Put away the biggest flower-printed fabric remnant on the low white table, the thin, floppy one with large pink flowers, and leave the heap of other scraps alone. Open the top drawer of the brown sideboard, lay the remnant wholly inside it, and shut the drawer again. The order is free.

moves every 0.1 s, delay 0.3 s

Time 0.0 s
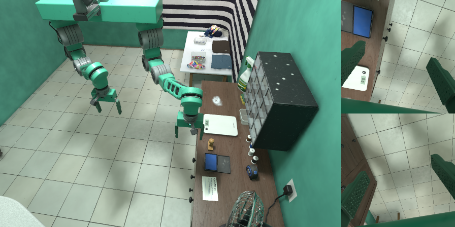C546 R412694442500600500401500514104e364667515 L516696398500600500401500514104e483661482

hold
B498501502
B491502508
B482505517
B473507526
B465509535
B457511542
B450512548
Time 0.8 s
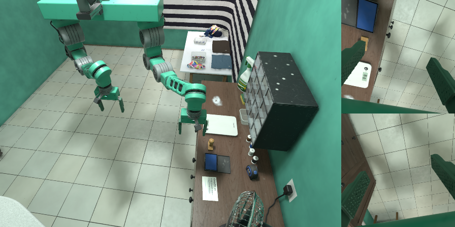C546 R417694446500600500401500510104e365667517 L522696406500600500401500510104e485661487

B445513552
B441514557
B436515562
B434515563
B432516565
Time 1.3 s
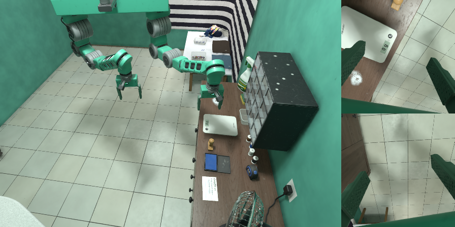C546 R439694474500600500400500493104e375667533 L550696453500600500400500493104e498661523

B432515566
B434515564
B436515562
B441514558
B445513554
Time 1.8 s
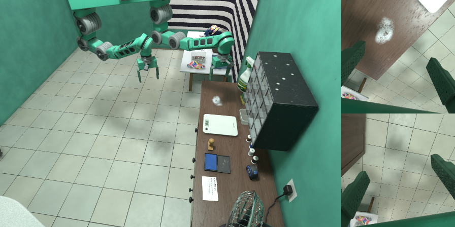C546 R462694519500600500405500469104e385667560 L575696525500600500405500469104e507661579

B451512547
B456511542
B464509535
B472507527
B480505519
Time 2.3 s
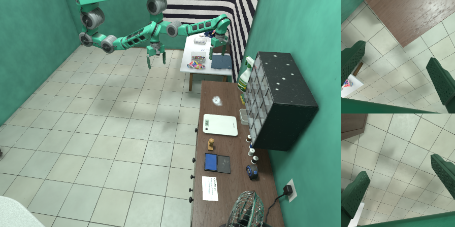C546 R472694559500600500413500450104e388667585 L581696588500600500413500450104e503661630

B490503510
B497503505
B500507508
B500515516
B499524526
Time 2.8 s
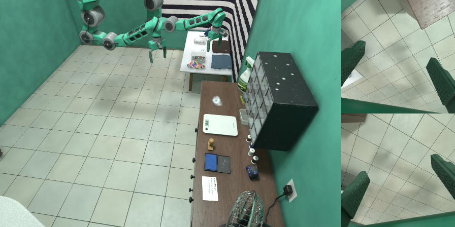C546 R473695575500600500417500444104e388667596 L579696613500600500418500443104e498661651

B498533535
B497541544
B496548551
B496554558
B495559563
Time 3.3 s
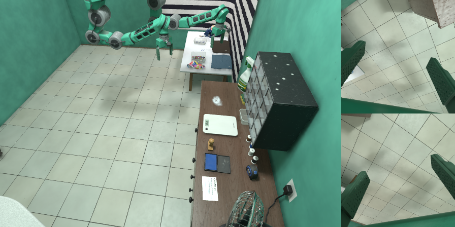C546 R487694586500600500423500436104e399668599 L590696634500600500423500436104e504661663

B495563567
B494566572
B494568573
B493570576
B493570576
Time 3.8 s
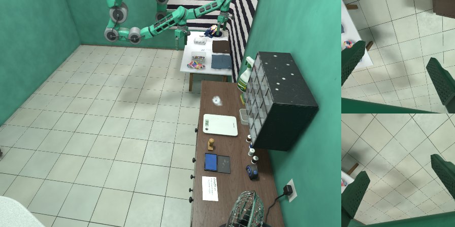C546 R520694626500600500440500420104e429667617 L609696696500600500440500420104e518661702

B494569575
B494566571
B494563568
B495560565
B496555560
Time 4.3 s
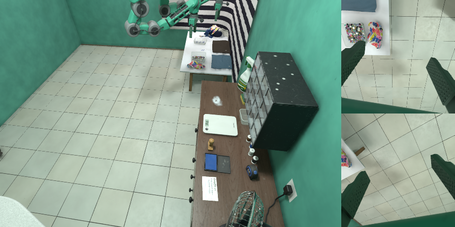C546 R545694682500600500465500406104e461667647 L611696774500600500465500406104e522661754

B497549553
B497542545
B498534536
B499526528
B499517519
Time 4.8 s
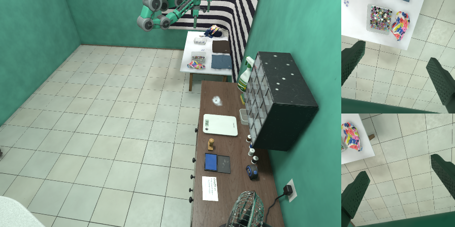C546 R554694730500600500486500401104e480667678 L597696834500600500486500401104e514661797

B500508510
hold
hold
hold
hold
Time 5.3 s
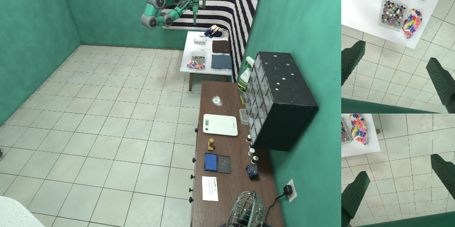C546 R554694747500600500494500400104e485667692 L589696854500600500494500400104e508661813

hold
hold
L499503499500500500481
L493516494
L486532488500501501500
L479547483500502502500
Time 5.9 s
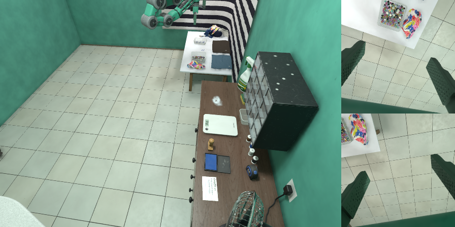C546 R554694746500600500494500400104e485667692 L589696853500600500494500400104e508661813

L477551481500502502500
L476554480500502502500
L476553480500502502500
L476554480500502502500e471521485
L477553480e472517486
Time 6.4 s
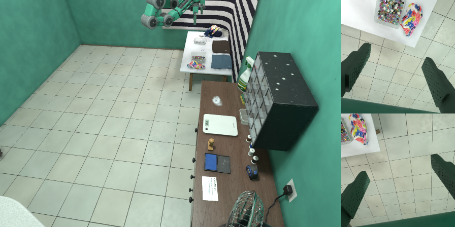C546 R554694746500600500494500400104e485667692 L582712848498600500492500400085e500671808

L477553480500502501500
L477553481500502502500
L476553481500502502500
L476553481500502502500
L476553480
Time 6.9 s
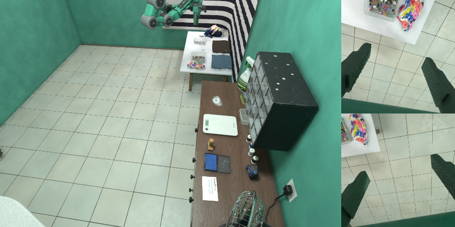C546 R554695746500600500494500400104e485668692 L570738838496600501489500401085e486682801

L477552481500502501500
L480546483
L483538486500501501500
L490523492
L496509497
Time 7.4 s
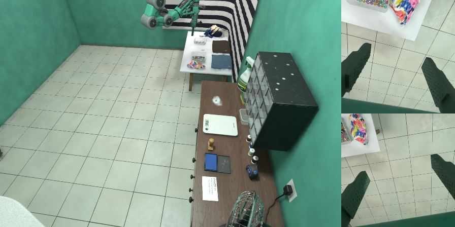C546 R554694746500600500494500400104e485668692 L558764829492600501486500401085e475689796

hold
hold
hold
R500501500 L500501500
R500505500 L500504500
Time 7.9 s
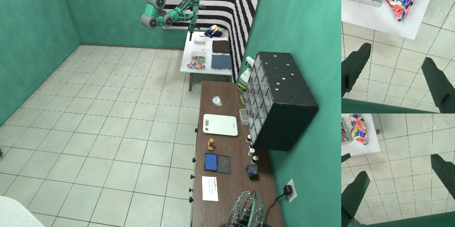C546 R554694746500600500494500400104e485668692 L554775825492600501485500401085e472691795

R500510500e500510500 L500510500e501507500
R500516500e500516500 L500516500e501513500
R500521500e500520500 L500521500e501518500
R500524500e500523500 L500523500e501520500
R500524500e500523500 L500524500e500522500
R500523500e500523500 L500524500e500523500
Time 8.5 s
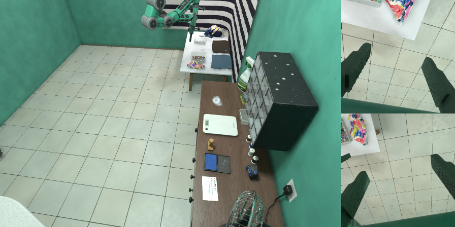C546 R554698746500600500494500400104e485671692 L554779825491600501485500401085e472694795

R500521500e500522500 L500522500e500523500
R500522500e500523500 L500522500e500523500
R500523500e500523500 L500522500e500523500
R500524500e500523500 L500523500e500523500
R500522500e500522500 L500522500e500522500
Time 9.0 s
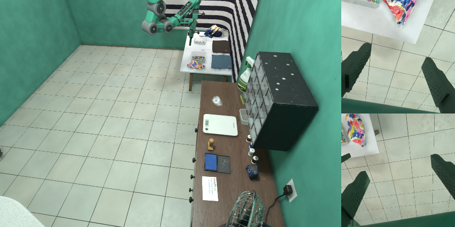C546 R554710746500600500494500400104e485683692 L554790825491600501485500401085e472704795

R500522500e500522500 L500522500e500522500
R500521500e500522500 L500522500e500522500
R500523500e500522500 L500523500e500522500
R500521500e500522500 L500522500e500522500
R500522500e500522500 L500522500e500522500
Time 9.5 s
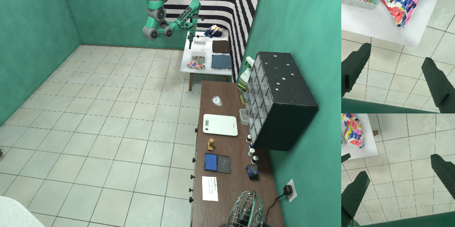C546 R554721746500600500494500400104e485694692 L554802825492600501485500401085e472715795

R500521500e500521500 L500520500e500522500
R500521500e500521500 L500521500e500522500
R500521500e500521500 L500521500e500521500
R500521500e500521500 L500521500e500521500
R500521500e500521500 L500520500e500521500
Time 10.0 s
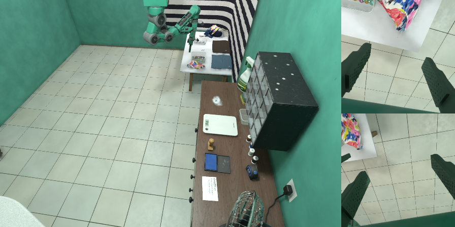C546 R554732746500600500494500400104e485705692 L554813825491600501485500401085e472726795

R500520500e500521500 L500520500e500521500
R500521500e500521500 L500521500e500521500
R500520500e500520500 L500521500e500521500
R500519500e500519500 L500519500e500520500
R500514500e500515500 L500513500e499519499
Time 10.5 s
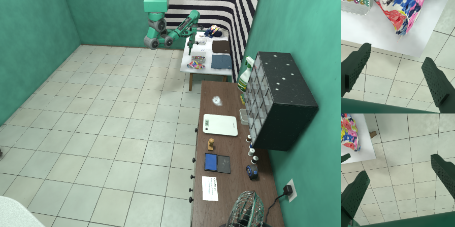C546 R554742746500600500494500400104e485715692 L554823825491600501485500401085e472737795

R500508500e501509501 L500507500e499512499
Re501504500
R500500500
hold
hold
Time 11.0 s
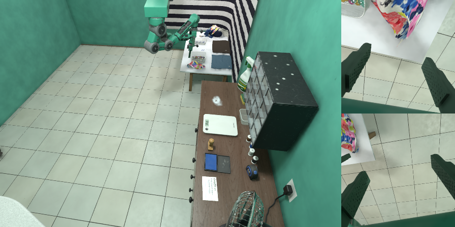C546 R554750746500600500494500400104e485723692 L554830825491600501485500401085e472746795

L509509500500501500500
L519517499
L529525498500502500500
L535530498500502500500
L536535498500502500500
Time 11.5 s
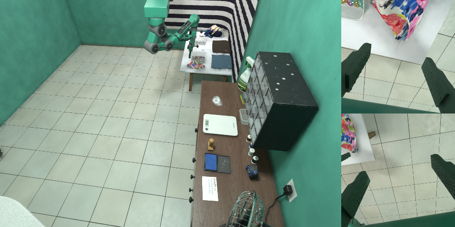C546 R554750746500600500494500400104e485723692 L556833825491600501484500401085e473746796

L536538498501502499500
L529539498500502499500
L521541498
L511540499500501499500
L505538500501501499460
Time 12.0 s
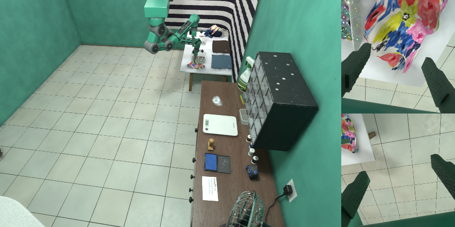C546 R554750746501600500494500400104e485724692 L572849824491600502481500402085e491749801

L501532500500500499460
L500524500500500499490
L500514500500500499490
L500508500500500500490
L499504500500500500490
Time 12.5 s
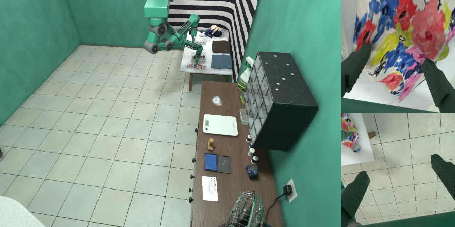C546 R554750746501600500494500400104e485724692 L577867823491600502480500402082e506750804

L499504500500500500490
L499504500500500500490
L500504500500500500490
L499505500500500500490
R500500500 L497506499500500500490
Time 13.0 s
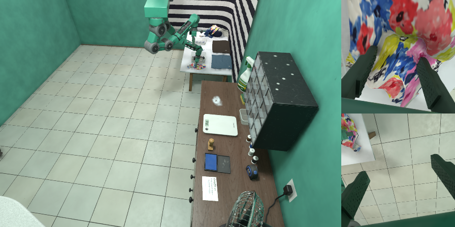C546 R554750746500600500494500400104e485723692 L577870823491600502480500402063e509749805

L496507499500500500490
L496507499500500501490
L496507499500500501490
L496507499500500501490
L495506498500500501490
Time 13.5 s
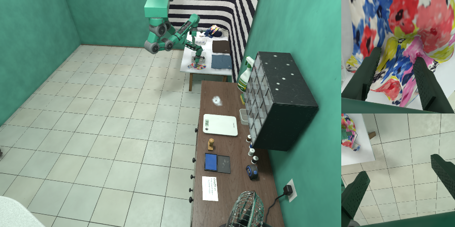C546 R554750746500600500494500400104e485723692 L577871824492600502480500402054e510749805

L494505498500500501490
L494505498500500501490
L494505498500500501490
L495505499500500501490
L496503499500500501490
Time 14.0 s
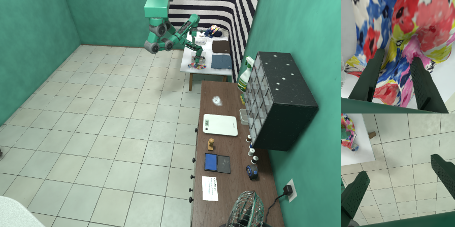C546 R554750746500600500494500400104e485723692 L578871824492600502480500402043e511749805

L496503499500500501490
L497502499500500501490
L499501500500500500490
L500501500500500500492
L500500500500500500494
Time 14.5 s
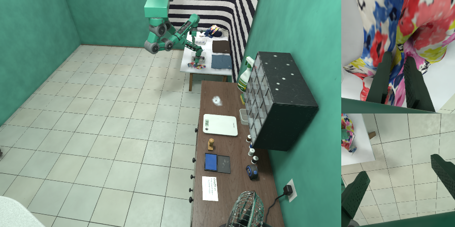C546 R554750746500600500494500400104e485723692 L577872823492600502480500402020e511749805

hold
hold
L500498500
L500487500
L500473500
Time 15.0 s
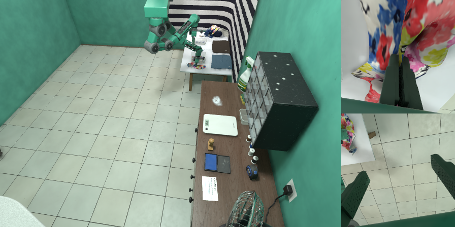C546 R554750746500600500494500400104e485723692 L576873823491600502480500402003e511749805

L499460500
L498452500
L497446498
L493444495
L487445490500501500500
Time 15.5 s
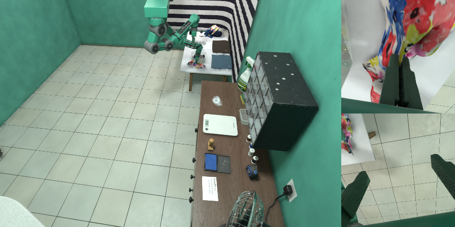C546 R554750746500600500494500400104e485723692 L576861823492600502480500402003e504750803

L480448486500502500500
L474452482499503499500
L469456479499503498500
L464462476499504498500
L461466474499505498500
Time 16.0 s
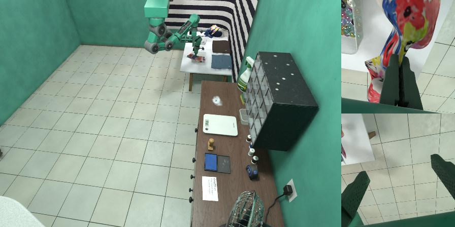C546 R554750746500600500494500400104e485723692 L571834819493600502478501402003e487749799

L460468473499505498500
L461469473499504498500
L465473476499503499500e458491498
L471477480499503499500e465496500
Re500500500 L482486488e479501501
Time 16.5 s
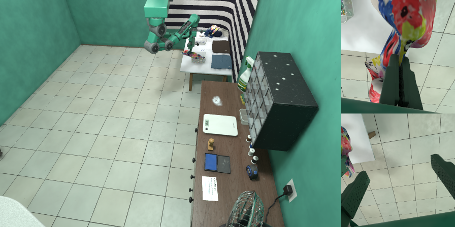C546 R554750746500600500494500400104e485723692 L553816807498600501472501404003e463744795

L493494495499501500500
L499500499
hold
hold
hold
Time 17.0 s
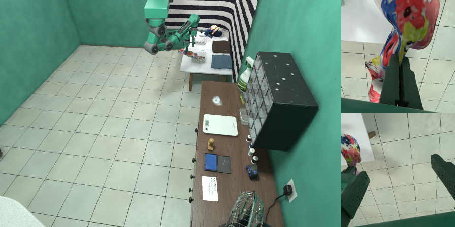C546 R554750746500600500494500400104e485723692 L543808801500600500468500405003e448742795

hold
hold
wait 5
B500497499
B500493499
B500488498
